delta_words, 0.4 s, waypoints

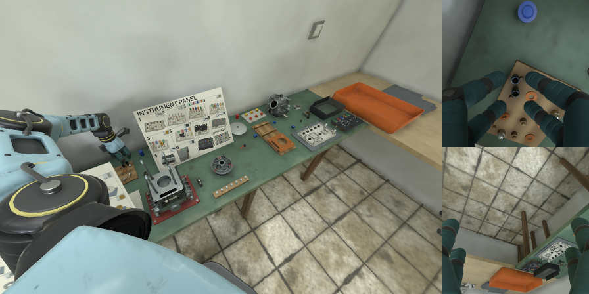R 482 323 57, 17 94 29, -85 0 52, 112, tips 19 -66 131, 19 66 131, -19 66 131, -19 -66 131. L -468 622 477, 0 100 0, 86 0 -52, 19, tips 19 18 131, 19 -18 131, -19 -18 131, -19 18 131. Base. Head 31 49. Camera 1461, 0 75 66, 100 0 0

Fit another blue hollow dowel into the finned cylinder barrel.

R right 0t500500500i500500500m500500500r500500500 L left 1 down 34 near 2 tipright 1 open 1t500500500i500499500m500500500r500500500 B500500500
